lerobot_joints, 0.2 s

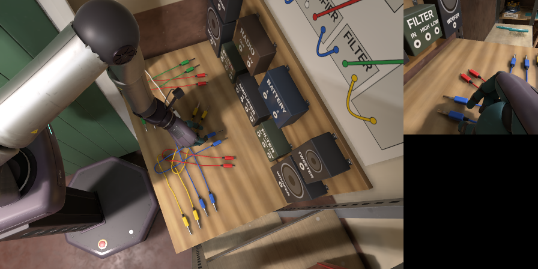R joints -13 71 6 107 63 -56 48, 543 7 53, 64 5 -77, 7 -100 0, 11, tips 15 28 125, 15 66 125, 6 44 75, -10 40 66, -22 39 59. Torso joints 840. Base. Camera 404 -233 892, 15 27 -95, 92 -38 4
{"j1.pos": -12.8, "j2.pos": 70.6, "j3.pos": 5.7, "j4.pos": 106.9, "j5.pos": 63.4, "j6.pos": -55.8, "j7.pos": 48.4, "grip.pos": 12, "thumb_x.pos": 14.9, "thumb_y.pos": 28.3, "thumb_z.pos": 124.6, "index_x.pos": 15.1, "index_y.pos": 65.5, "index_z.pos": 125.3, "middle_x.pos": 6.3, "middle_y.pos": 43.7, "middle_z.pos": 74.5, "ring_x.pos": -10.0, "ring_y.pos": 40.3, "ring_z.pos": 66.0, "little_x.pos": -21.6, "little_y.pos": 38.9, "little_z.pos": 59.5, "t1.pos": 839.6, "forward.pos": 0.0, "left.pos": 0.0, "turn_left.pos": 0.0}

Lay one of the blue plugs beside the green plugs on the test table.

{"j1.pos": -11.6, "j2.pos": 74.3, "j3.pos": 4.8, "j4.pos": 100.7, "j5.pos": 63.5, "j6.pos": -53.9, "j7.pos": 46.0, "grip.pos": 12, "thumb_x.pos": 15.3, "thumb_y.pos": 27.8, "thumb_z.pos": 124.0, "index_x.pos": 14.5, "index_y.pos": 66.2, "index_z.pos": 125.3, "middle_x.pos": 6.3, "middle_y.pos": 43.6, "middle_z.pos": 74.2, "ring_x.pos": -10.1, "ring_y.pos": 40.3, "ring_z.pos": 66.0, "little_x.pos": -21.4, "little_y.pos": 38.9, "little_z.pos": 59.6, "t1.pos": 839.6, "forward.pos": 0.0, "left.pos": 0.1, "turn_left.pos": 0.0}
